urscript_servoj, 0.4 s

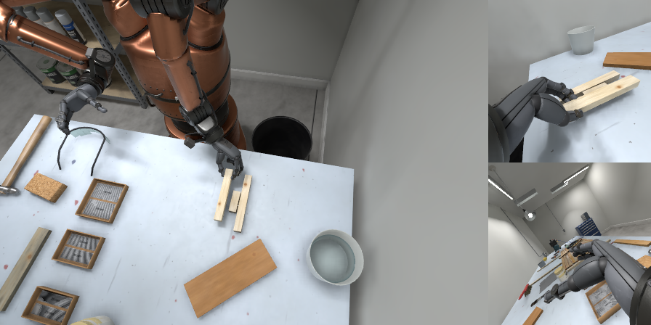R joints 28 59 33 141 -18 -94 33, 478 -39 260, 67 74 -1, 74 -66 12, 81, tips 13 -10 103, 18 89 104, 3 90 105, -11 90 102. L joints -10 57 -26 123 50 -48 50, 470 313 49, 58 2 -82, 3 -100 0, 18, tips 13 -24 104, 20 -54 105, 5 -54 105, -8 -35 47. Torso joints 153. Camera 755 460 749, -43 -14 -89, -22 97 -5
servoj([0.4853, 1.0212, 0.5756, 2.4643, -0.3196, -1.6457, 0.5844]) # right
rq_move(0) # right
set_thumb([0.013, -0.010, 0.103]) # right
set_index([0.018, 0.089, 0.104]) # right
set_middle([0.003, 0.090, 0.105]) # right
set_ring([-0.011, 0.090, 0.102]) # right
servoj([-0.1700, 0.9958, -0.4490, 2.1521, 0.8658, -0.8350, 0.8729]) # left
rq_move(199) # left
set_thumb([0.013, -0.024, 0.104]) # left
set_index([0.020, -0.054, 0.105]) # left
set_middle([0.005, -0.054, 0.105]) # left
set_ring([-0.008, -0.035, 0.047]) # left
set_torso([0.153])

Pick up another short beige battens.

servoj([-0.1350, 1.0063, -0.4507, 2.1713, 0.7915, -0.8608, 0.9139]) # left
rq_move(246) # left
set_thumb([0.015, -0.043, 0.097]) # left
set_index([0.019, -0.044, 0.102]) # left
set_middle([0.004, -0.044, 0.101]) # left
set_ring([-0.008, -0.036, 0.047]) # left
